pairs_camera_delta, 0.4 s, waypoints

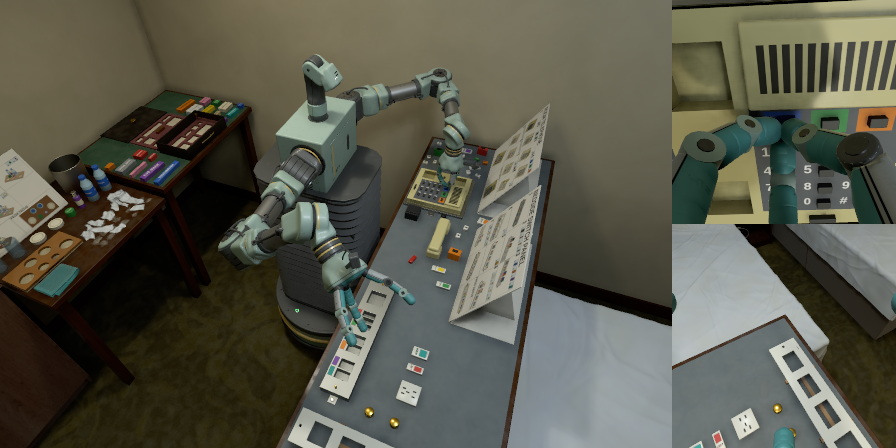R 75 191 850, 54 83 -17, -82 56 13, 142, tips 0 -82 147, 71 41 147, -71 41 147. L 437 -157 1693, 6 70 71, 5 71 -70, 2, tips 0 6 147, 8 -6 147, -9 -6 148. Base. Camera 1182, -6 -70 -71

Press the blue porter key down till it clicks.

R: position x=+3 y=+0 z=+0 rotation rx=-0.1 ry=+0.1 rz=+0.0 thumb thumb_x=+0 thumb_y=+0 thumb_z=+0 middle middle_x=+0 middle_y=+0 middle_z=+0 | L: position x=+0 y=-17 z=-15 rotation rx=+0.3 ry=-0.3 rz=+0.2 grip=-2 thumb thumb_x=+0 thumb_y=-7 thumb_z=-4 index index_x=-8 index_y=+6 index_z=-4 middle middle_x=+10 middle_y=+7 middle_z=-6 | base forward=+0 left=+0 turn_left=+0.1
